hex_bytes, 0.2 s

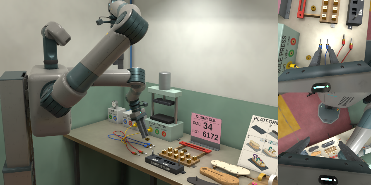R -99 229 1512, 0 100 0, -25 0 97, 128. L 41 756 1960, 33 93 -17, -47 0 -88, 29. Base. Camera 832, 0 23 97, 100 0 0

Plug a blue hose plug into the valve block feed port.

8008008008008008000007F784F8AC7C97FC888C63800800800
